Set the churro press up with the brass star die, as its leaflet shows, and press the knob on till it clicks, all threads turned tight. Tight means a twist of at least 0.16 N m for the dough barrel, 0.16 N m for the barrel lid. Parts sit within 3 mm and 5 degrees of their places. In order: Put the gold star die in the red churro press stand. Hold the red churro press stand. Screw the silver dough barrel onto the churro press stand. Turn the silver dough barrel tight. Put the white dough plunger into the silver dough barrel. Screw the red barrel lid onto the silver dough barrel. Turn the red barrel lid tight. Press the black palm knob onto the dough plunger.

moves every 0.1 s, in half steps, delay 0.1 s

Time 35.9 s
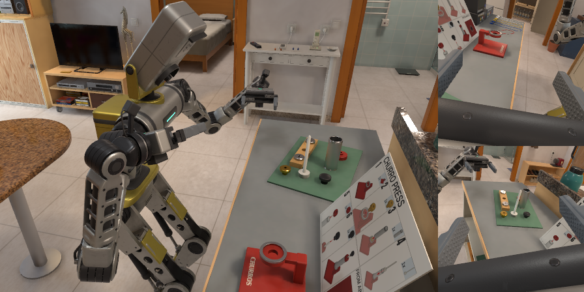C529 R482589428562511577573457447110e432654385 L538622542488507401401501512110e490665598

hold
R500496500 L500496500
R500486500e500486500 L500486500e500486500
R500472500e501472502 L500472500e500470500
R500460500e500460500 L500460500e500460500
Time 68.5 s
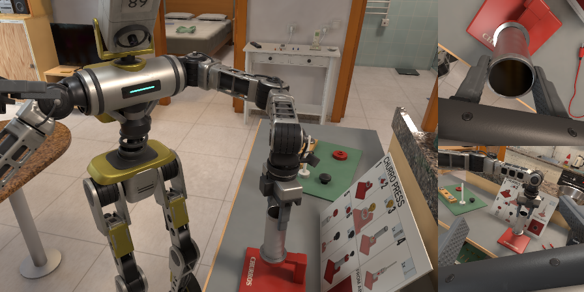C529 R421557405597511523525457414110e355621402 L536635401500600501526501404050e538584472

L498502501500610500500
L498502501500610500500e501498504
L498502501500608500500
L498502501500600500500
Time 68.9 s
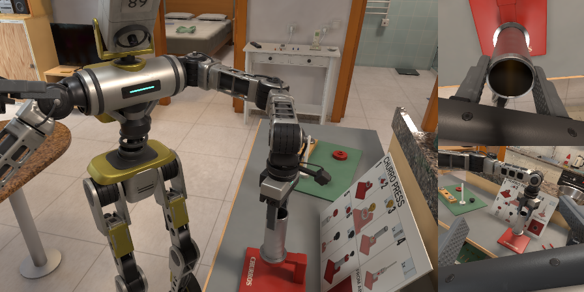C529 R421557405597511523525457414110e355621402 L536635401500600501447501415050e538584473

L498500501500564500500
hold
hold
hold
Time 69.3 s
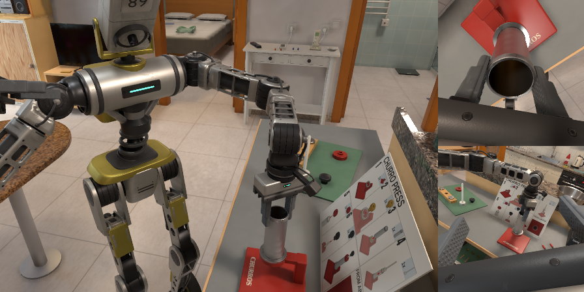C529 R421557405597511523525457414110e355621402 L536635401501600500409501459050e538584473

L498502501498500501512
hold
L501502502
hold
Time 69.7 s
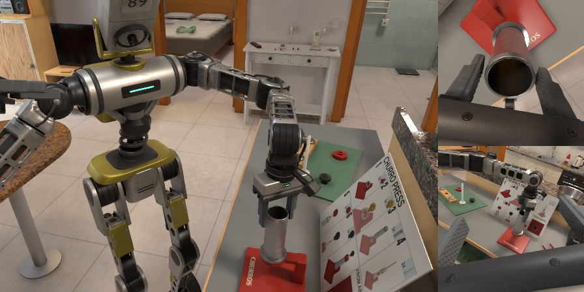C529 R421557405597511523525457414110e355621402 L535635401500600500408500460062e539584473

L500500500500474500500e500496500
L500500500500430500500
L500500500500402500500
L500500500501394502500e499498498
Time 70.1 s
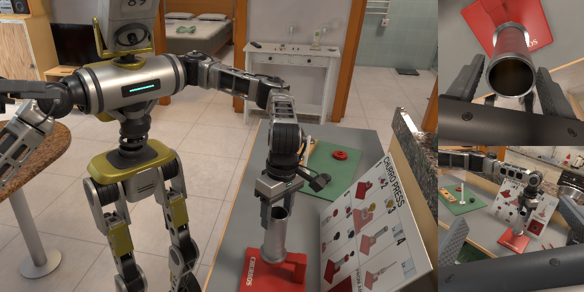C529 R421557405597511523525456414110e355621402 L536635401500600500428500431062e539584473

L499498498501392502500
L501498497500390500500
L500500500500390500500
L500500500500392500500
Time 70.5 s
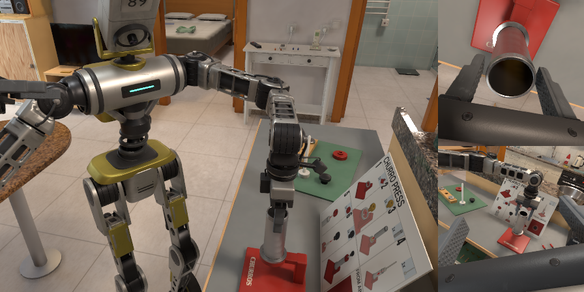C529 R421557405597511523525457414110e355621402 L536635401500600500502500400062e538584473

L500500500500392500500e500500500
L500500500500392500500
L500500500500392500500
L500500500500392500500
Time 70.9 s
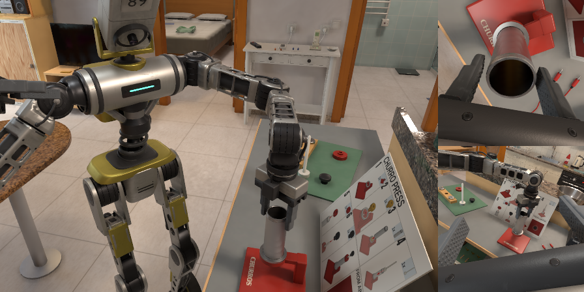C529 R421557405597511523525457414110e355621402 L536635401500600500575500434062e538585473

L500500500500392500500e500498500
L500500500500390500500
L500500500500390500500
L500500500501392502500
